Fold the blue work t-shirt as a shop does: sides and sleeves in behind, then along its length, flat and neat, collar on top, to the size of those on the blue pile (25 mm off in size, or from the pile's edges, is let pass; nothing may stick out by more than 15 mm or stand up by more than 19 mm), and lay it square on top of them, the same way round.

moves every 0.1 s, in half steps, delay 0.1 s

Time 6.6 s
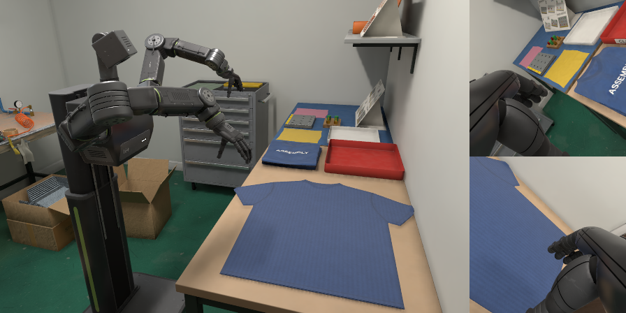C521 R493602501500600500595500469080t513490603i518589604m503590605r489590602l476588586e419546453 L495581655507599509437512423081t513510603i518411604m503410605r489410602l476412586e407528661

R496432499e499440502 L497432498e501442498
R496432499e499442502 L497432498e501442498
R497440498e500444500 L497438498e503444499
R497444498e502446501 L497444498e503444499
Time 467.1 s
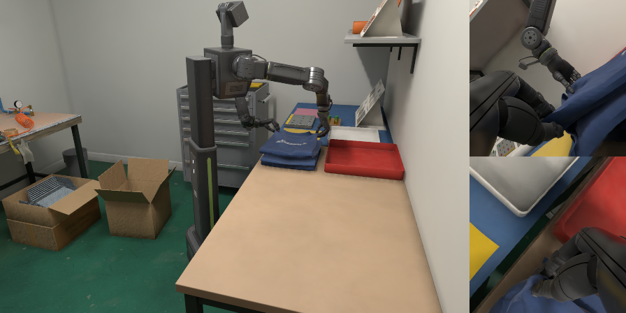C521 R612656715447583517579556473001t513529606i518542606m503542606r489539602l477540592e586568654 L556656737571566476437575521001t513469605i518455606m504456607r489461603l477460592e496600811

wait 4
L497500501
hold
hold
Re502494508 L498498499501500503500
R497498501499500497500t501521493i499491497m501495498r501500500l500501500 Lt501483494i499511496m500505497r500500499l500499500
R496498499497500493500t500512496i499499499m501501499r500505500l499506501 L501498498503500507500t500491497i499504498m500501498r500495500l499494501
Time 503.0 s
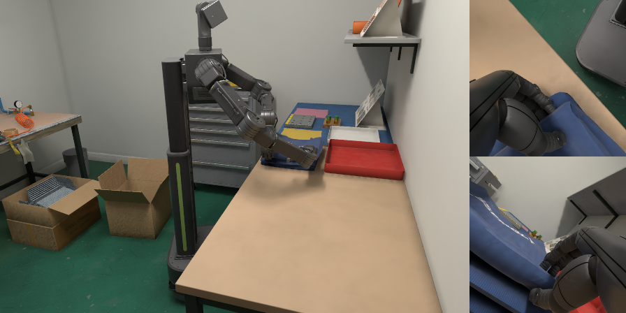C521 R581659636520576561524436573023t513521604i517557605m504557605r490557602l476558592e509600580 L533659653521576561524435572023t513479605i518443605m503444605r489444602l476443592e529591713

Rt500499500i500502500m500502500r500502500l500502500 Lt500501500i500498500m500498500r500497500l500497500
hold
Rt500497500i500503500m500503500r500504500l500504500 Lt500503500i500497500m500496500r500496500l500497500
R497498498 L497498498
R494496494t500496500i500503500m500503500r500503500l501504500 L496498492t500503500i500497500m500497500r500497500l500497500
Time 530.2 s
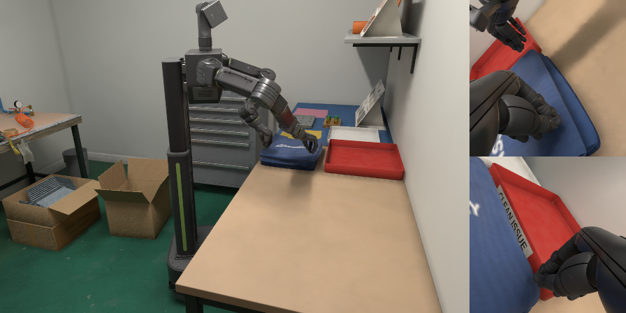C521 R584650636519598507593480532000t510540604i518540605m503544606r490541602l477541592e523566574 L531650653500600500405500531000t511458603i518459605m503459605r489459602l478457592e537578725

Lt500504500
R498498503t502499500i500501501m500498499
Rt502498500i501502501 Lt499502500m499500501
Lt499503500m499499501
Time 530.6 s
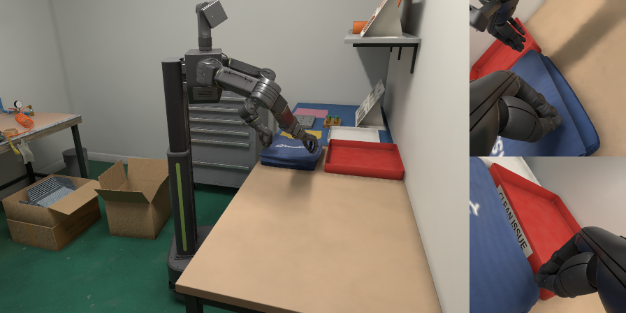C521 R584650636519598507593480532000t510539604i518540605m503544607r489542602l477544592e523566574 L531650653500600500405500532000t512458602i519459605m503459605r489458602l477456592e536578725

Rt501498500 Li501499500
Rt501499500 Lt499503500
Rt501500500 Lt499502500
Rt501501499i501500500m500498499
R497498498500498500500 L499494504t498502500
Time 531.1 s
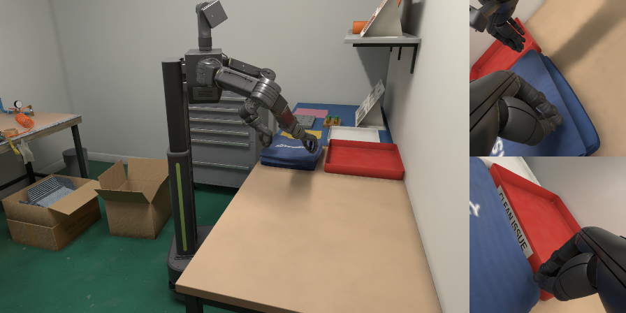C521 R584650636519598507593480532000t510539603i518541605m503544606r489542602l477544592e523566574 L531650653500600500405500531000t512459601i520460605m503460605r489458602l477456592e536578725

R494496491502494497500t501499500i501502501 L502486508501500503500i501498501
R492496487502488494500t501500500i501502501 L503476514501500506500
R489496483503484492500 L505470518503500507500e511466517
R488496482504480491500 L507466522502500508500e515448514
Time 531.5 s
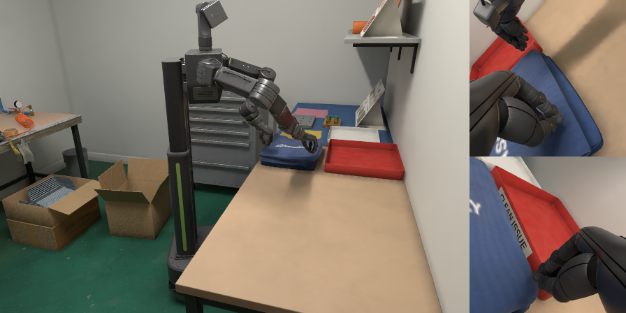C521 R583649635521597508591478535000t510539602i520541605m503543606r489542602l477544592e522567572 L532648654498600501405498531000t512459601i521458605m503460605r489458602l477456592e537577726

R487494480505480489500 L510464525503500509500e515440517
R487496480506478487500 L510462528503500509500e512444525
R487496480506476487500 L511460531503500509500e510448533
R487498480508474488500 L513458535503500509500e505458539
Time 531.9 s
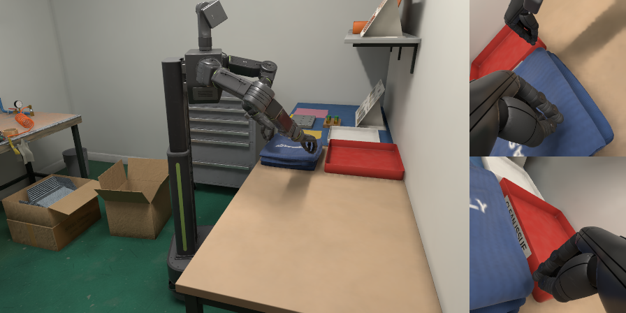C521 R582649632526596514585471545000t511539602i520541605m503543606r489542602l477544592e516568567 L533642658493600502405493531000t512459601i521458606m503460605r489458602l477456592e539568729

R487498480509472487500 L514456538504500512500m500499500e503458543
R487498480510470488500 L514458540504500512500e500462550
R487498480510470488500 L515460543504500512500e498460551
R487498480510470488500e453546488 L515462543504500512500m500499501e498452547
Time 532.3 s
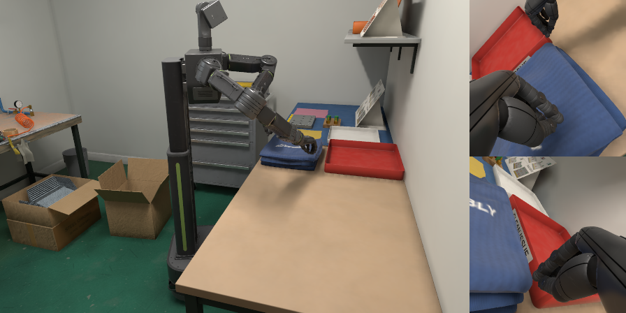C521 R580648629529593523574463556000t511539602i520541605m503543606r489542602l477544592e508573562 L536635664487599504406486531000t512459601i521458606m503460604r489458602l477456592e540561736

R488500478509470487500t500501500e423590497 L515464546506500513500e495438540
R490498479513470484500 L517464547506500513500e495432537
R489504473513468484500 L518466550506500513500
R488508468512470489500t500500499 L518466550504500512500
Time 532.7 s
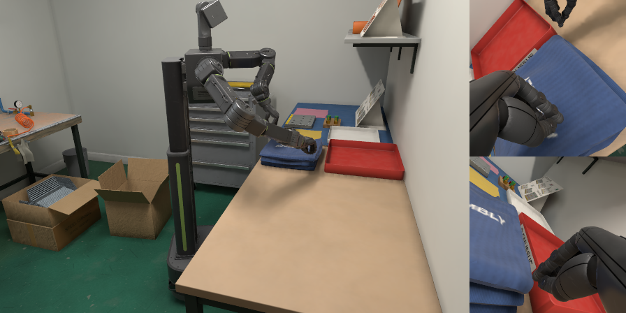C521 R579648626531589534561454565000t511539603i520541605m503543606r489542602l477544592e498585561 L538629671480598507407479531000t512459601i521458606m503460605r489458602l477456592e539553743

R489508476512470489500t500499500 L518470550504500512500
R493506486514472490500t500500499 L519472551504500512500
R493506488514472490500t500501500i499500500 L519474551504500512500
R493506488513472492500 L518476550504500512500
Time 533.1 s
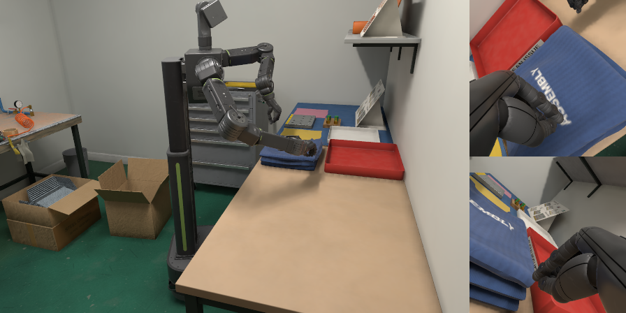C521 R577650622529585544546447571000t511539602i520541605m503543606r489542602l477544592e491594564 L541624679473596509409472530000t512459601i521458606m503460605r489458602l477456592e537546752

R492506490512474493500 L516478549505500511500
R494508491512476493500 L515482546503500509500
R496508492511478495500 L514484545503500509500
R496508495509478497500 L511486541502500508500
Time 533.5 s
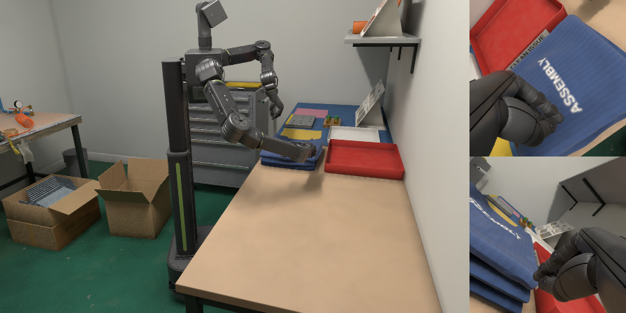C521 R576651621526580554533440573000t510539602i519542605m503543606r489542602l477544592e494598568 L544621687467594511411466530000t512459601i521458606m503460605r489458602l477456592e534543759

R498506496509480497500 L511488538503500507500
R497504498507486497500 L507492529501500506500
R497502501504492498500 Li499500500
hold
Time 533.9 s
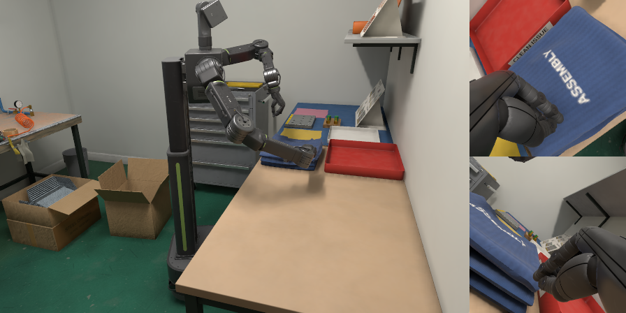C521 R576652620521577561525436572000t510539602i519542605m503543606r489542602l477544592e498600572 L546619693464592512412462529000t512459601i521458606m503460605r489458602l477456592e531542764

L498498503
Rt501500500
Li500501500
hold
hold
hold
R497498501 L498500503
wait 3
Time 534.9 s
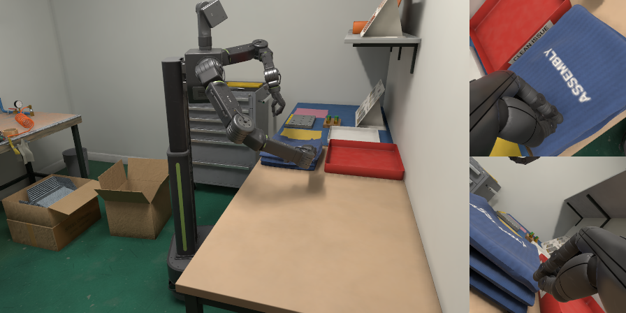C521 R576652620521576561524435573000t510538603i519542605m503543606r489542602l477544592e498601573 L546619693463592512413461529000t512460601i520458606m503460605r489458602l477456592e531542765

hold
Ri501500500
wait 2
Li501500500
hold
Rt500501499i499500500
Lm501500500
Li499500500
R499496502499500502500
R503486502496500502500
R511472502491500503500
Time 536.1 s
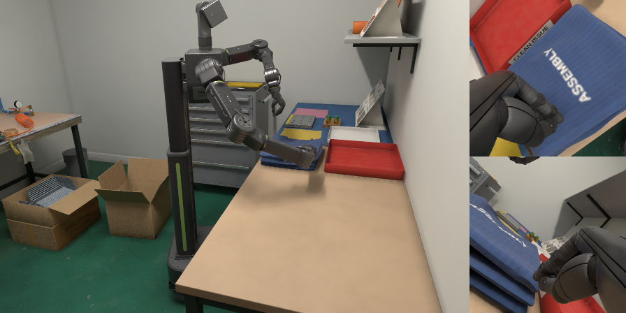C521 R576652620520577561524436573000t510538602i519542605m503543606r489542602l477544592e498601573 L546619693463592512413461529000t512460601i521458606m504460605r489458602l477456592e531542765

R517460504485500505500
R523454505481500504500
R528450511478500507500
R534448513477500506500 Lt497502500m499499500
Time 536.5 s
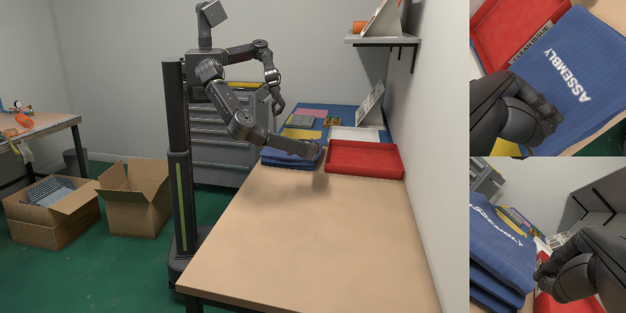C521 R579647620518582554526443578000t510538602i519542605m503543606r489542602l477544592e500597570 L546619693463592512413461529000t512460601i521458606m504460605r489458602l477456592e531542765

R538448518476500508500
R543450519473500508500
R545456522473500508500
R548460525473500508500
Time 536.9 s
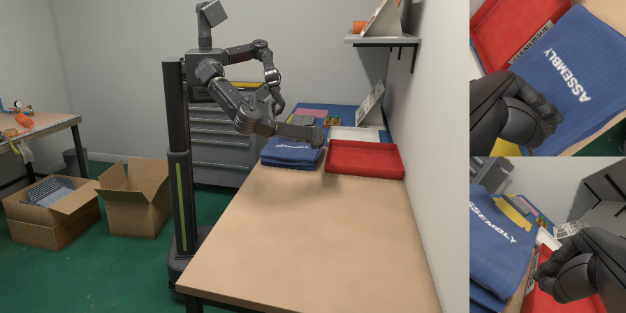C521 R586639622514590542528455585000t510538602i519542605m503543606r489542602l477544592e505590569 L546619693463592512413461529000t512460601i521458606m503460604r489458602l477456592e531542765

R551464529473500508500
R555466533473500508500
R556470539473502508500i500499500
R556474542474500507500
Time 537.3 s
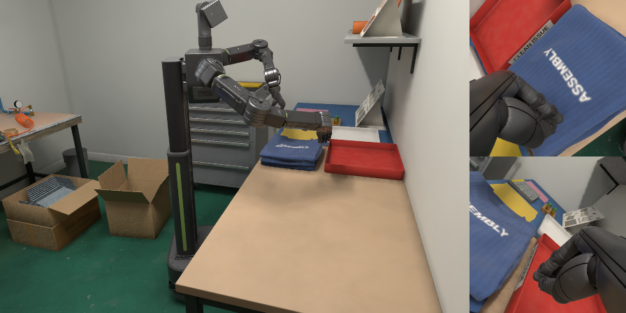C521 R594634627509595528530470591000t510538602i519542605m503543606r489542602l477544592e515584573 L546619693463592512413461529000t512460601i521458606m503460604r489458602l477456592e531542765

R555478541477500506500
R553482540478500505500
R547486538480500506500
R538490532483502503500m500498499
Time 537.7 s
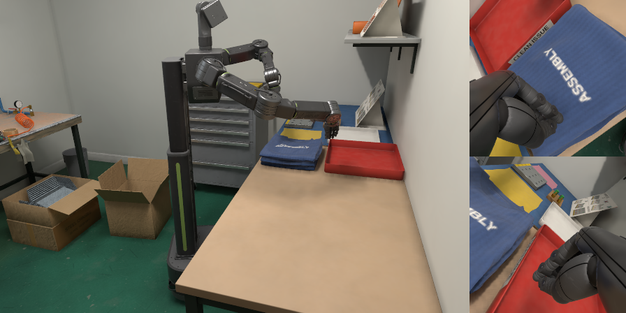C521 R603631633505599516531484594000t510538602i519541605m503543606r489542602l477544592e525580582 L546619693463592512413461529000t512460601i521458606m503460604r489458602l477456592e531542765

R523492523
hold
R501498503497500501500m501498499 L497498501
hold
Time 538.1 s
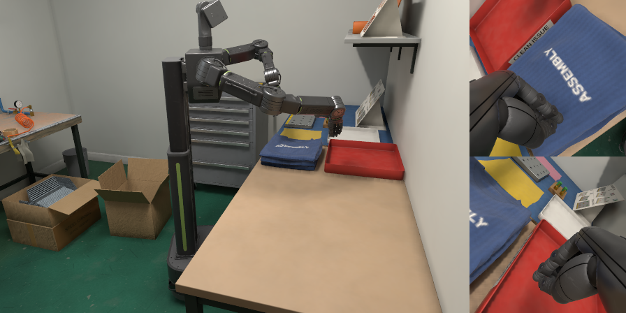C521 R608630636503599510532490594000t510538602i519541605m502543606r489542602l477544592e531577589 L546619694463592512413461529000t512460601i521458606m503460604r489458602l477456592e531542765

R497498501
hold
hold
L496502502499500497500t497503501i501499500
L496508502498500492500t497505501i501497501m500497501r500499500l499499500
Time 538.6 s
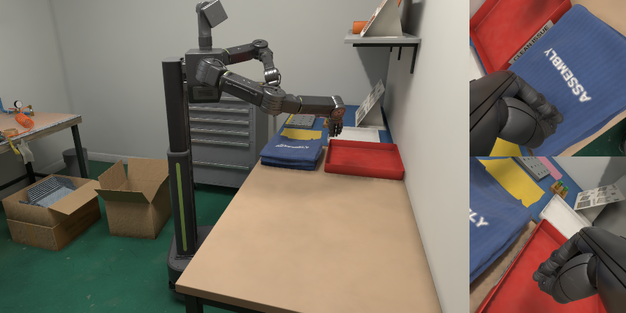C521 R608630636503600509531490594000t511538602i519541605m503543606r489542602l477544592e531577590 L546619693463592512413461529000t512460601i521458606m503460604r489458602l477456592e531542766

L493514503497500486500t497513502i501491502m500491501r500493500l500494500
L491518503495500482500t497514502i502489502m500492501r500495500l499493500
Rm500498499 L489522505493500478500i500491501m500492500r500493500l500496500
L489524505492500476500t500507501i499492500m501493500r500495500l500496500
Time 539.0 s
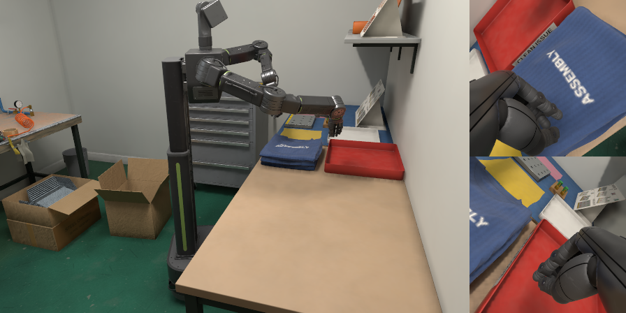C521 R608630636503600509531490594000t511538602i519541605m503543606r489542602l477544592e531577590 L546621694470595510410469530007t509472602i521452607m503452605r489453602l477450592e530543766

L489526505492500473500i499494499r500494500l500494500
L489526505490500472500t502505501i499492499m500494501r500494500l501494500
L489528505490500472500m500496500r500495500l500494500
L488530504490500472500t502504501i499493499m500495500r500494500l500495500
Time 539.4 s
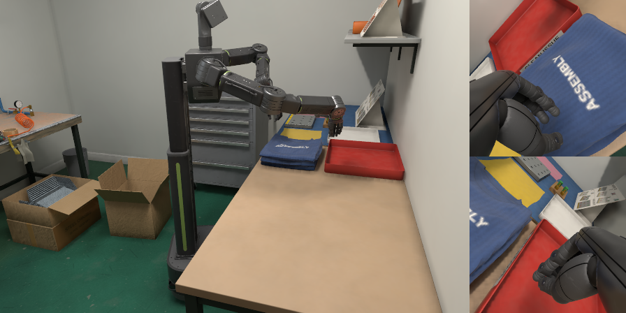C521 R608630636503600509531490594000t511538602i519541605m503543606r489542602l477544592e531577590 L545626694485599505406484531020t510477603i520445607m503445605r489445602l477444592e529548769

L488532504490500472500t501503500i499496499l500495500
L489532505491500470500t501504500i499495499m500495500r500495500l500495500
L489532505491500470500t501504500m500496500r500496500l500495500
L491532503489500469500t501505500i499495500m500495500r500495500l500495500
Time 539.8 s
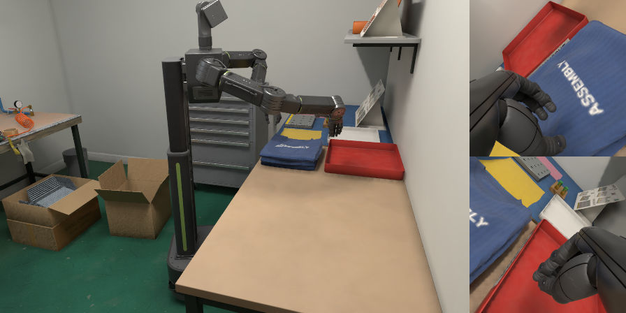C521 R608630636503600509531490594000t511538602i519541605m503543606r489542602l477544592e531577590 L544631695501600500405501532030t512482604i519439605m503440605r489439602l477438592e528556772

L492532504490500472500t501505501i499496500m500495500r500495500l500495500
L492532504490500472500i499495500m500494500r500495500l500493500
L491532503490500472500t500505501i500496500r500495500l500495500e476566515
L491532503492500473500t500504500i500496500m500495500r500495500l500494500e467574517
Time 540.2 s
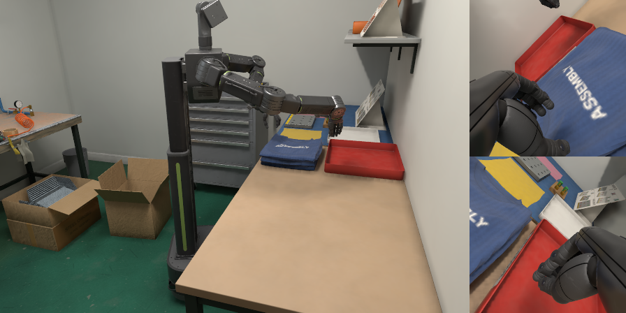C521 R608630636503600509531490594000t511538602i519541605m503543606r489542602l477544592e531577590 L544637695517598495407518531041t513487605i518434605m503433605r489433602l477430592e526566773

L493530503490500475500t500505500i500496500l500498500e464572519
L495530504492500476500t500505500m500496500r500497500l500496499e462566518
L495528504493500478500t500505500i500496500m500496500r500496500e466556511
L493526503493500478500t500505500i500496500m500496500l500496499e468550508
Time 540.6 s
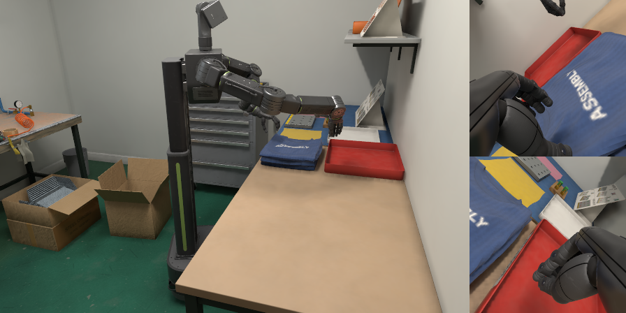C521 R608630636503600509531490594000t511538602i519541605m503543606r489542602l477544592e531577589 L543642696531595490410532530051t512493605i518429605m503429605r489429602l477426592e520577776

L494524501493500481500t500505500i500494500m500495500r500495500e471542507
L494522501493500481500t500506500i500494500m500495500r500495500l500496499e472540506
L494520501495502485500t500505500i500494500m500494500r500494500l500496498e473536504
L494518501494502487500t500509500i500491500m500491500r500491500l500493497e475530505
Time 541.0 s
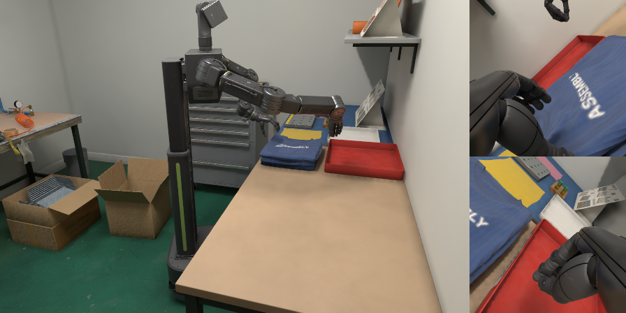C521 R608630636503600509531490594000t511538602i519541605m503543606r489542602l477544592e531577589 L543645696541590487414543528064t512499605i518422606m503423605r489423602l477422591e515585777

L496514502497500491500t500511499i500490499m500488500r501490500e481524504
Lm500491500l500494497
Li500497499r500495499l499495497
hold
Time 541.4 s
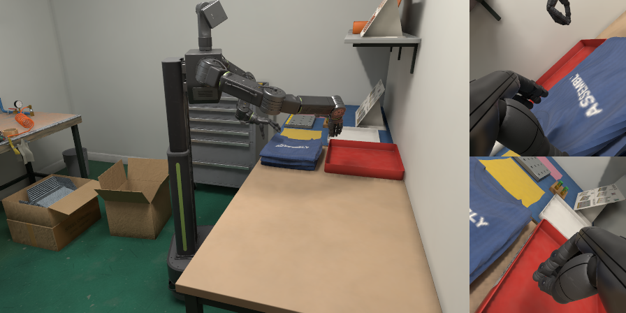C521 R608630636503600509531490594000t511538602i519541605m503543606r489542602l477544592e531577589 L543648696545588485417548528081t512510603i518412605m503411605r490412603l477416588e512589778

Lr500498500
L498498499
L498504499
L498522499e487518498
L498540499e475532498
L500548500e468538498
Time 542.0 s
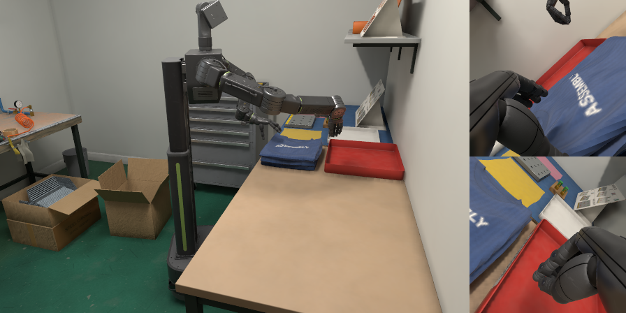C521 R608630636503600509531490594000t511538602i519541605m503543606r489542602l477544592e531577589 L543649696545588485417548528081t512511603i518411604m503410605r490410602l477415587e511590778

L500544500e469536499
L499532502
L500520500
hold
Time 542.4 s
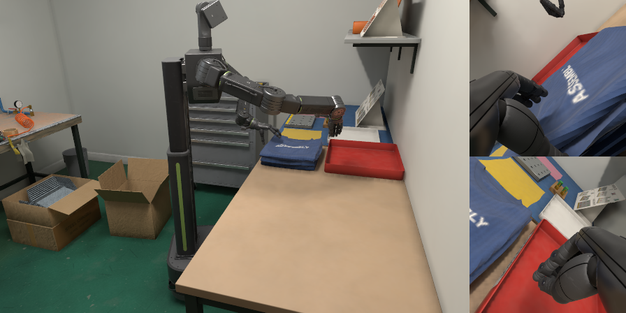C521 R608630636503600509531490594000t511538602i519541605m503543606r489542602l477544592e531577589 L543656696545588485417548528081t512511603i518411604m503410605r490410602l477415587e506596777

L500502500
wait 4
L498498499
hold
hold
hold
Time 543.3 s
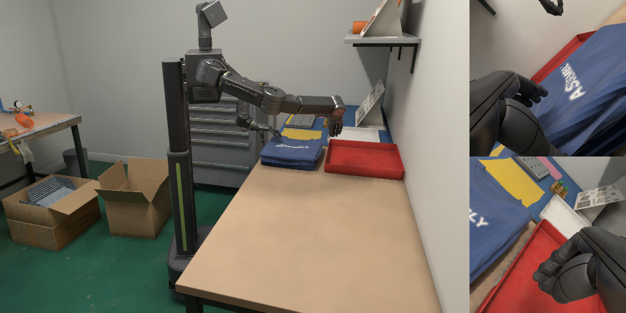C521 R608630636503600509531490594000t511538602i519541605m503543606r489542602l477544592e531577589 L544657696545588485417548528081t512511603i518411604m503410605r490410602l477415587e506597777

L504500498
L509502497
L513502494
L516500494
L516498494
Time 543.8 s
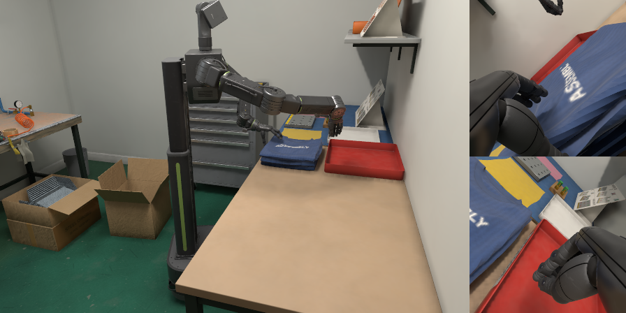C521 R608630636503600509531490594000t511538602i519541605m503543606r489542602l477544592e531577589 L545657695545588485417548528081t512511603i518411604m503410605r490410602l477415587e506597777

L516496494
L516494494
L516494494
hold
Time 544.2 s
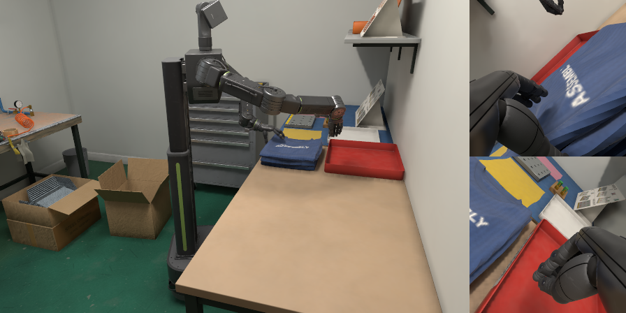C521 R608630636503600509531490594000t511538602i519541605m503543606r489542602l477544592e531577589 L548657694545588485417548528081t512511603i518411604m503410605r490410602l477415587e508597776

L506496499
hold
hold
Lt501498501
Ri499499500 Lt501499501
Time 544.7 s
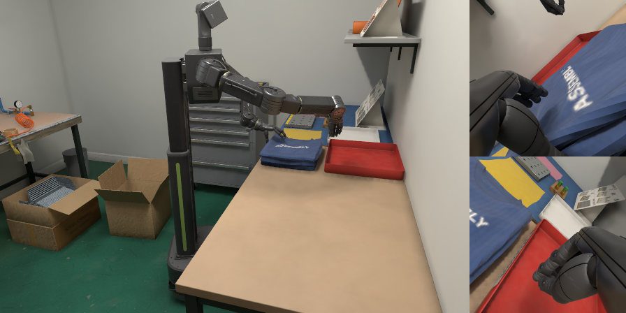C521 R608630636503600509531490594000t511538602i519541605m503543606r489542602l477544592e531577589 L550656694545588485417548528081t512511603i518411604m503410605r490410602l477415587e508596775

L497500501
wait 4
Rt501501500
Lt499500500
Ri501500500
hold
hold
Rt500501499 Lt500499500
hold
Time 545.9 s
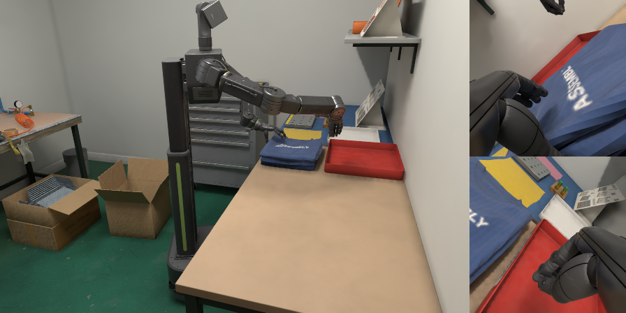C521 R608630636503600509531490594000t510538602i520540605m503543606r489542602l477544592e531577589 L549657694545588485417548528081t512510603i518411604m503410605r490410602l477414587e508597775

L492498502
L482498505
L472500510
R497498501 L463502512t500501500e488500511
L467504510
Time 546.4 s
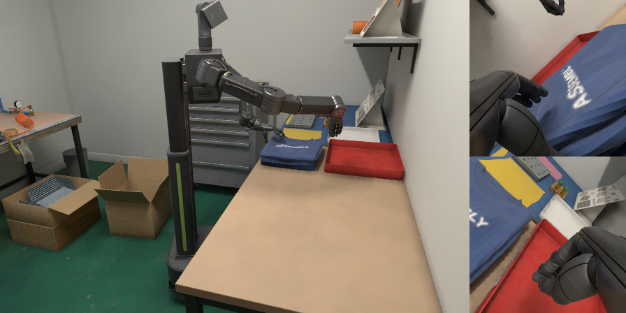C521 R608630636503600509531490594000t510538602i519540605m503543606r489542602l477544592e531577589 L548656694545588485417548528081t512510603i518411604m503410605r490410602l477414587e507597776

L480502506
hold
hold
hold
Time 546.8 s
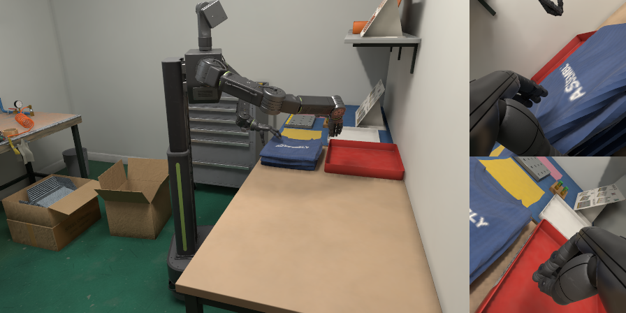C521 R608630636503600509531490594000t510538602i519540605m503543606r489542602l477544592e531577590 L544657696545588485417548528081t512511603i518411604m503410605r490410602l476413586e506597777

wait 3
L488498478e492520487
L482500455e480544475
L476502434e471562460
L481502430e469564456
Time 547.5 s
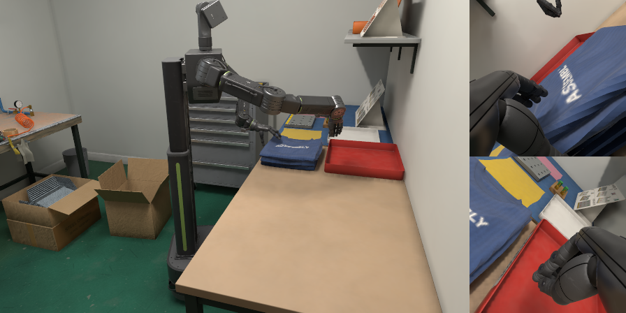C521 R608630636503600509531490594000t510538602i519540605m503543606r489542602l477544592e531577590 L543657693545588485417548528081t512511603i518411604m503410605r490410602l476413586e505600776

L495502446e479546462
L508500467
L517498485
L519496493
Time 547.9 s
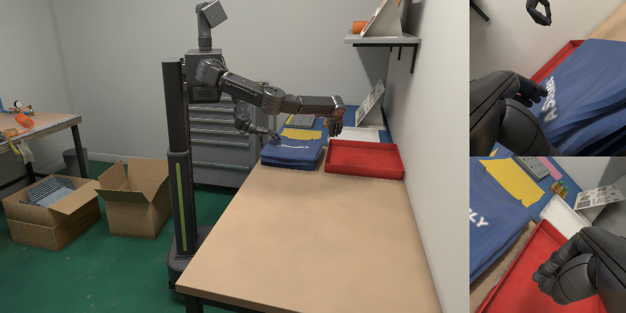C521 R608630636503600509531490594000t510538602i519540605m503543606r489542602l477544592e531577590 L541657683545588485417548528081t512511603i518411604m503410605r490410602l476413586e501608769

L518494495
L516492494
L511494495
Ri499500500 L504496498
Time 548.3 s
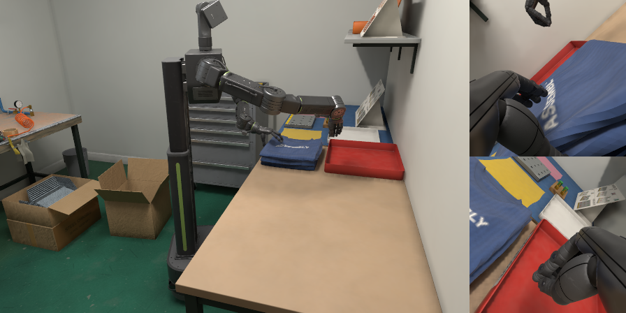C521 R608630636503600509531490594000t510538602i519540605m503543606r489542602l477544592e531577590 L544657682545588485417548528081t512511603i518411604m503410605r490410602l476413586e502608768

L491498503
L477498509
L468500512
L464502507
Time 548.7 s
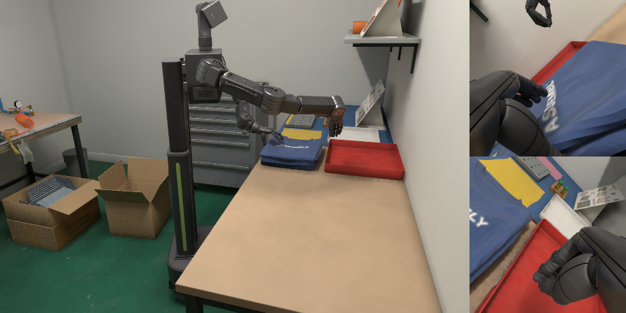C521 R608630636503600509531490594000t510538602i519541605m503543606r489542602l477544592e531577590 L544656682545588485417548528081t512511603i518411604m503410605r490410602l476413586e502608768

L463504483e466528490
L464502453e457548464
L470504430e449562443
L477504422e450562434
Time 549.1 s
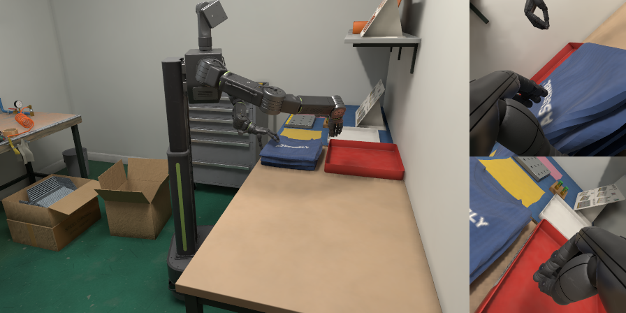C521 R608630636503600509531490594000t510538602i519541605m503543606r489542602l477544592e531577590 L539657680545588485417548528081t512511603i518411604m503410605r490410602l476413586e497612767

L494502441e461546446
L507500464e475526465
L515498484
L517496492
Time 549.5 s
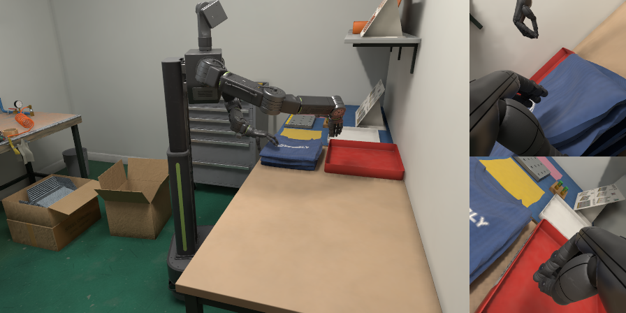C521 R608630636503600509531490594000t510538602i519541605m503543606r489542602l477544592e531577590 L537658670545588485417548528081t512511603i518411604m503410605r490410602l476413586e490620758

L515494495
L515492495
hold
L503496499
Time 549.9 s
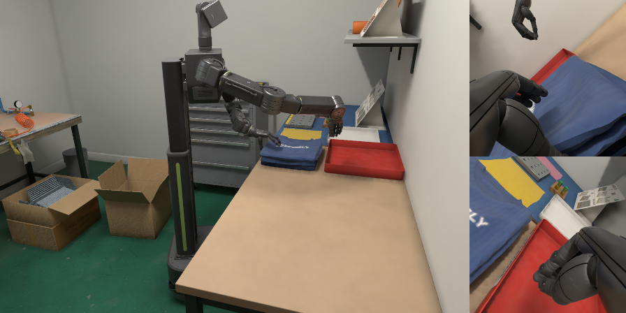C521 R608630636503600509531490594000t510538602i519541605m503543606r489542602l477544592e531577590 L540657669545588485417548528081t512511603i518411604m503410605r490410602l476413586e491620757

L491498503
Ri501500500 L478498507
L469500511
L468500512
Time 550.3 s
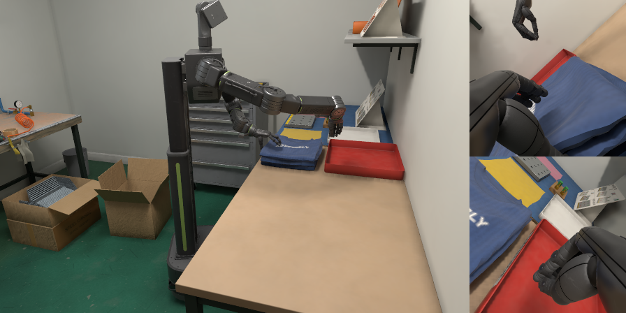C521 R608630636503600509531490594000t510538602i519541605m503543606r489542602l477544592e531577590 L539656669545588485417548528081t512511603i518411604m503410605r490410602l476413586e490620757

L477502509
L487500506
hold
Ri499500500
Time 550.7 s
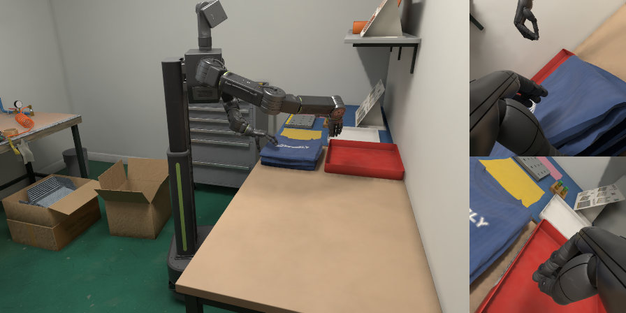C521 R608630636503600509531490594000t510538602i520540605m503543606r489542602l477544592e531577590 L535657670545588485417548528081t512511603i518411604m503410605r490410602l476413586e488620759

hold
hold
L497478505e496500507
L497458512t500498501i500501501m500502500r500502500l500501500e487500513
L505452522501500503500e492494523
